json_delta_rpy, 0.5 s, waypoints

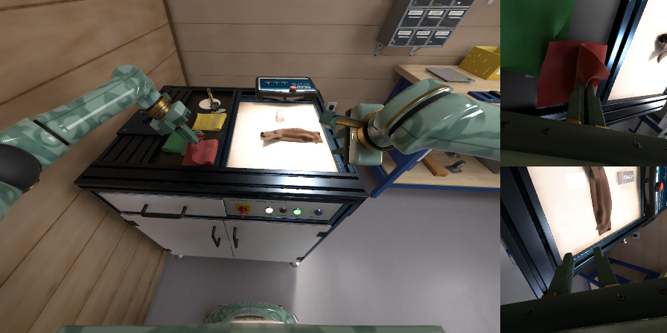R 483 -221 1048, 65 -3 -76, 76 -5 65, 29. L 598 190 963, 1 -50 -87, -3 -87 50, 3. Base. Head 0 49. Camera 162 0 1327, 66 0 -75, 0 -100 0

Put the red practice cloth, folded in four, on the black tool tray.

{"right": {"position": {"x": 0.1, "y": -0.2, "z": -0.1}}, "left": {"position": {"x": 0.5, "y": 5.3, "z": -5.8}, "rotation": {"roll": -1.7, "pitch": -0.1, "yaw": 0.0}, "grip": 0.00}, "base": {"forward": 0.1, "left": 0.0, "turn_left": 0.0}, "head": {"pan": 0.1, "tilt": 0.0}}
